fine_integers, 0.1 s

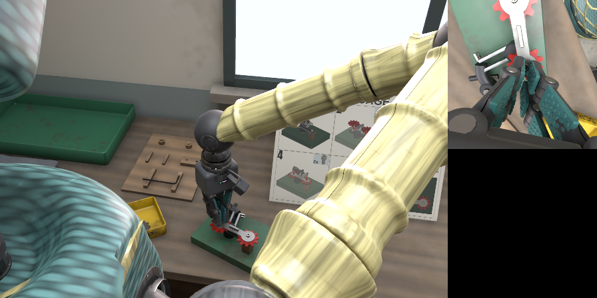R 579 -115 98, 0 0 -100, -62 78 0, 6. Camera -182 -251 897, 77 12 -62, 15 -99 -1
57949,-11466,9752,10325,-29623,-17,649

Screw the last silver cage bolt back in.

58208,-12026,9729,3534,-31173,-39,0
